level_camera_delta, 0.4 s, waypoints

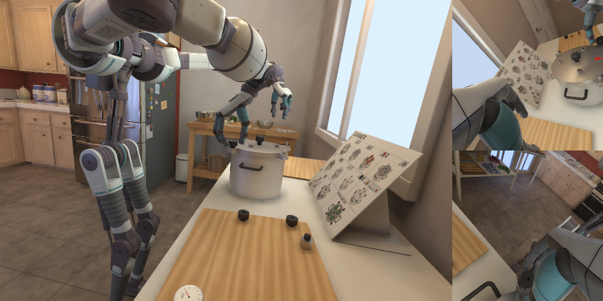R 37 144 758, 16 99 1, -98 16 -10, 35, tips 21 30 153, 34 86 154, 9 85 154. L 276 63 1115, -1 100 0, -45 0 89, 37, tips 21 -19 154, 21 -97 155, 9 -55 93. Base. Camera 1213, 2 24 97, 100 -8 0

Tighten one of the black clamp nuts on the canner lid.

R500500499500518500488t500505500i500493500m500493500 L500500500500500500499t500500500i500500500m500500500 B500500500
